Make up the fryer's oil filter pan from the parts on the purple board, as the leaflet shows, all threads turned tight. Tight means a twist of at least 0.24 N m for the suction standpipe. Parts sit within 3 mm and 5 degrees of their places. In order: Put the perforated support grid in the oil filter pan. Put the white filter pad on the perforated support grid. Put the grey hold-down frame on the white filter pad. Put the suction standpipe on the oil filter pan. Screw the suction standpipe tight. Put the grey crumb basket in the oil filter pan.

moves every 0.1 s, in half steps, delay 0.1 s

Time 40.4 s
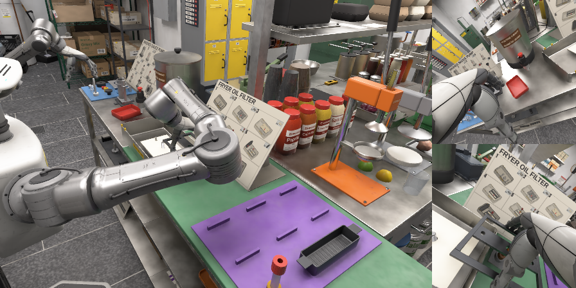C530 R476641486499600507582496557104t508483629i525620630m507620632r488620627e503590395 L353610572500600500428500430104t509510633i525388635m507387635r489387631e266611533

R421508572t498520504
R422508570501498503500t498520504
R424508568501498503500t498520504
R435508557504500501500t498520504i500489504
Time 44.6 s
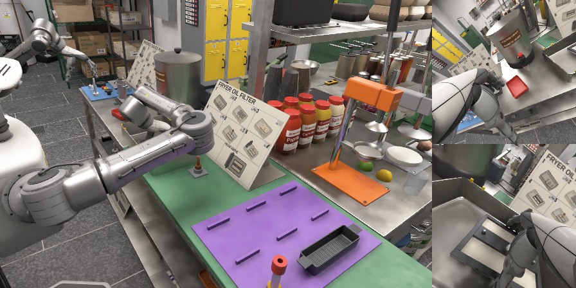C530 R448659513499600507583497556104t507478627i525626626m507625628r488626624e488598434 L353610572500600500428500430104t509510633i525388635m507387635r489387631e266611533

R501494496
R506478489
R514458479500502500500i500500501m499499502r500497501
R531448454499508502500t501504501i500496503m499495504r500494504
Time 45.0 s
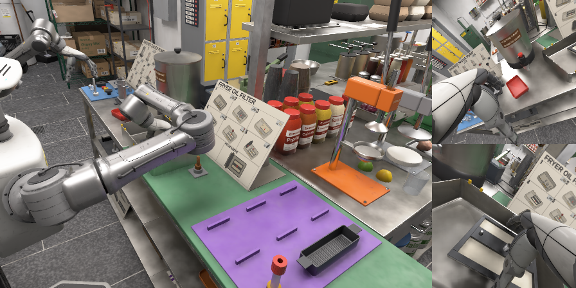C530 R449656512499600507583497556104t507476627i525626626m507626627r488627623e489597433 L353610572500600500428500430104t509510633i525388635m507387635r489387631e266611533

R547448430499512502500t501508503i500493505m500492506r500491506
R557450418497514503500t501510505i500490506m500489506r500489507
R558450417497516503500t501509505i500489506m500489505r500489505
R558452415495516502500t501505503i500489505m500489503r500489503
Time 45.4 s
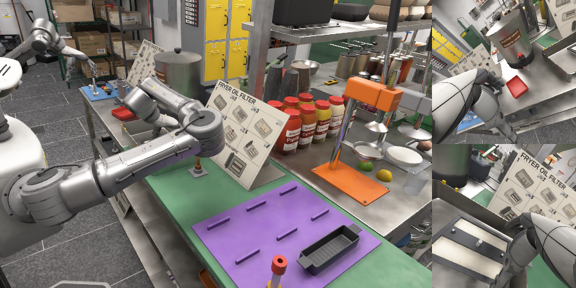C530 R459646498498600506587499548104t508484630i525618632m507617633r488617630e495591420 L353609572500600500428500430104t509510633i525388635m507387635r489387631e266611533

R559456413495516502500t500500499i500489503m500489501r500489501
R560458411497516503500t500501500i500490501m500489500r500489500
R560460409497516503500t500503501i500491500m500489500r500489500
R560462409495514502500t501507503i500491500m500489501r500489500
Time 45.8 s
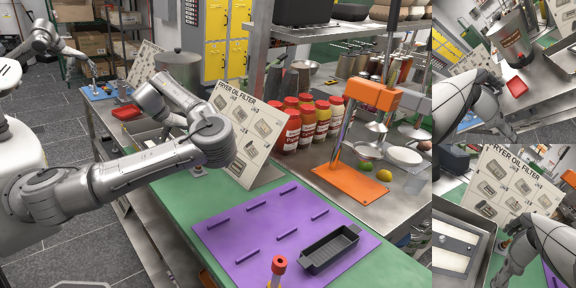C530 R471637480497600505592501538100t508487631i525604636m506603635r488603631e501586401 L353610572500600500428500430104t509510633i525388635m507387635r489387631e266611533

R560466409495516502500t501510502i500491500m500489500r500489500
R561470407497516503500t502510501i500490500m500489500r500489500
R559472407497516503500t501509500i500489500m500489500r500495500
R558478404497516503500t501508500i500490500m500495500r500495500
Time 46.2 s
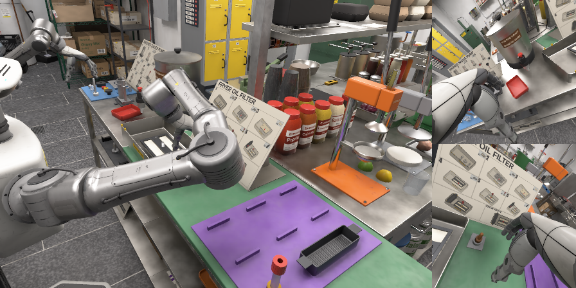C530 R484630461495600504596504527076t510499634i525592635m506589635r488589631e503583378 L353610572500600500428500430104t509510633i525388635m507387635r489387631e266611533

R558480404497516503500t502509500i500495500m500496500r500496500
R558484404497514503500t502510500i500497500
R559488402497514503500t502510500
R556492403497516503500t502510500
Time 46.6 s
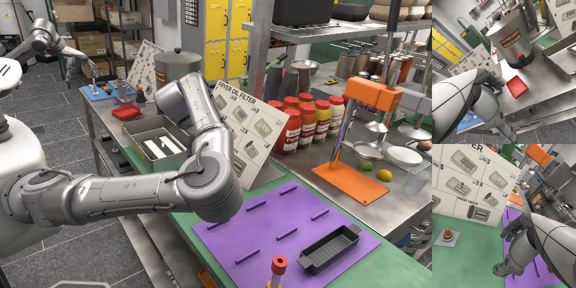C530 R496626441493600503598507517059t512509634i525585635m506584635r488585632e500583355 L353610572500600500428500430104t509510633i525388635m507387635r489387631e266611533

R555496401497516503500t500505500i500496500m500498500
R555500401497516503500t500501500i500499500m500501500
R555504401499516504500t500501500m500501500
R552506402499516504500t500502500m500501500
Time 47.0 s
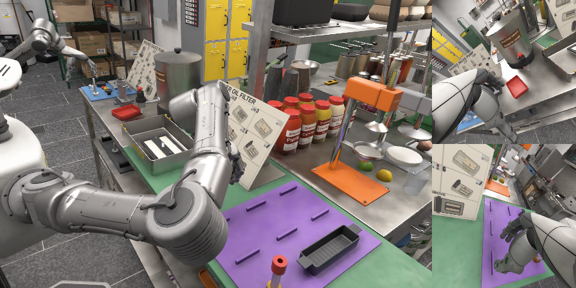C530 R508626420490599502599510505051t513516634i525582636m506583635r488584632e492584333 L353609572500600500428500430104t509510633i525388635m507387635r489387631e266611533

R550508401499514504500i500501500
R553510400499514504500
R553510400497516501500
R550508401497516501500
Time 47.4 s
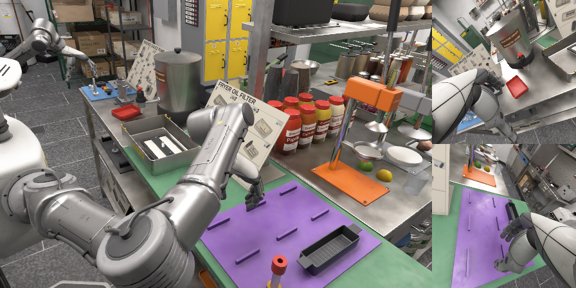C530 R519628399487599503599513494050t513518634i525583636m506584635r488584632e479583316 L353609572500600500428500430104t509510633i525388635m507387635r489387631e266611533

R549508401499516502500
R549506401499516504500
R551504399499516504500e462500469
R550504401499514502500e468502476
